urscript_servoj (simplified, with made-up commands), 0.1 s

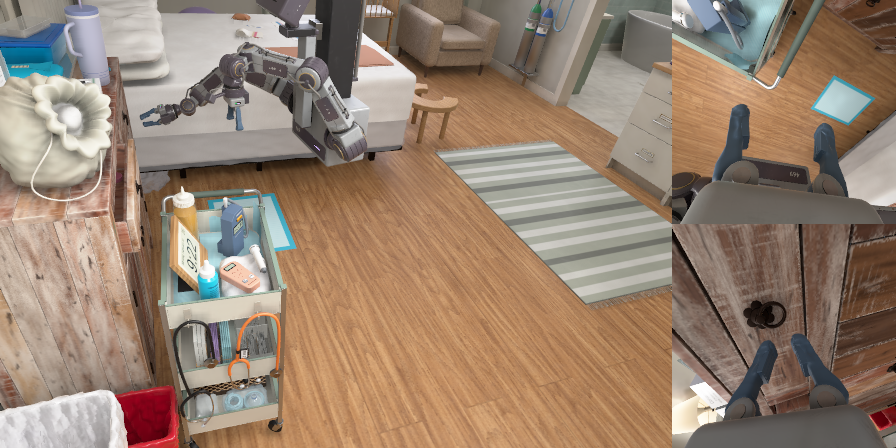R joints 119 42 -12 74 -39 25 47, 568 -490 865, 97 -9 -22, -23 -6 -97, 17. L joints 156 -12 46 68 69 -80 -22, 367 27 1061, 0 0 -100, 0 -100 0, 72. Torso joints 345. Base. Camera 826 1385 1736, -44 -67 -60, -87 49 9
right: servoj([2.0807, 0.7377, -0.2165, 1.2910, -0.6783, 0.4412, 0.8277])
right: rq_move(196)
left: servoj([2.7182, -0.2095, 0.8030, 1.1943, 1.1994, -1.3930, -0.3833])
left: rq_move(0)
set_torso([0.345])
set_base([0.000, 0.000, 0.0000])

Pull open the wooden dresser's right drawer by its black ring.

right: servoj([1.9256, 0.7519, -0.0711, 1.1734, -0.6196, 0.5432, 0.9254])
left: servoj([2.7174, -0.2087, 0.8041, 1.1946, 1.1998, -1.3925, -0.3829])
